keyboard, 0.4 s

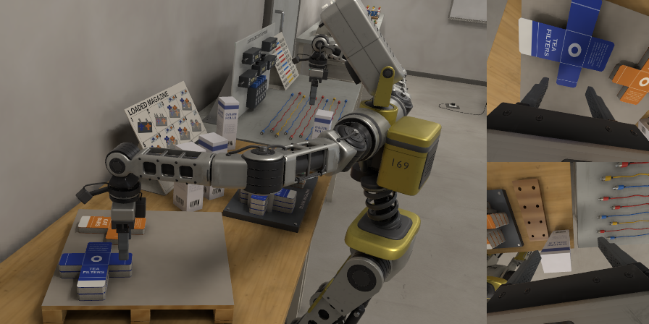R 315 528 1863, 0 100 0, 14 0 99, 110. L -211 645 949, 0 100 0, -14 0 99, 72. Base. Camera 771, 4 40 91, 100 -9 0

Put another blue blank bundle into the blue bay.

L> f32 s1
